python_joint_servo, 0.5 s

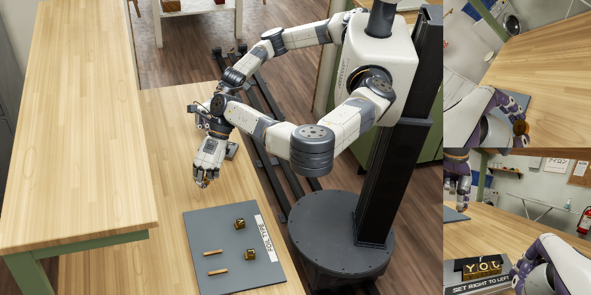R joints 62 22 -79 95 -130 28 -136, 545 138 28, -2 58 -81, 73 57 38, 0, tips 21 44 80, 17 48 125, 6 43 74, -10 40 66, -23 38 60. L joints 109 62 -117 113 62 -98 121, 509 393 76, 0 2 -100, -32 -95 -2, 20, tips 16 -27 124, 24 -61 126, 7 -63 125, -10 -43 56, -22 -42 51. Torso joints 584. Base. Camera 326 1281 1004, 11 -74 -66, -99 -15 0
right.servo_j([1.082, 0.388, -1.373, 1.655, -2.262, 0.485, -2.372])
right.gripper.move(0.000)
right.move_thumb(0.021, 0.044, 0.080)
right.move_index(0.017, 0.048, 0.125)
right.move_middle(0.006, 0.043, 0.074)
right.move_ring(-0.010, 0.040, 0.066)
right.move_little(-0.023, 0.038, 0.060)
left.servo_j([1.908, 1.081, -2.036, 1.969, 1.085, -1.702, 2.105])
left.gripper.move(0.020)
left.move_thumb(0.016, -0.027, 0.124)
left.move_index(0.024, -0.061, 0.126)
left.move_middle(0.007, -0.063, 0.125)
left.move_ring(-0.010, -0.043, 0.056)
left.move_little(-0.022, -0.042, 0.051)
torso.move(0.584)
base.move(0.000, 0.000, 0.000)

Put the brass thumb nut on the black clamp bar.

right.servo_j([1.077, 0.385, -1.381, 1.643, -2.261, 0.483, -2.377])
right.move_thumb(0.021, 0.044, 0.081)
right.move_index(0.017, 0.047, 0.125)
right.move_little(-0.022, 0.038, 0.061)
left.servo_j([1.847, 0.755, -1.961, 1.992, 1.234, -1.791, 2.372])
left.gripper.move(0.005)
left.move_thumb(0.018, -0.045, 0.119)
left.move_index(0.022, -0.050, 0.123)
left.move_middle(0.006, -0.055, 0.122)
left.move_ring(-0.010, -0.044, 0.056)
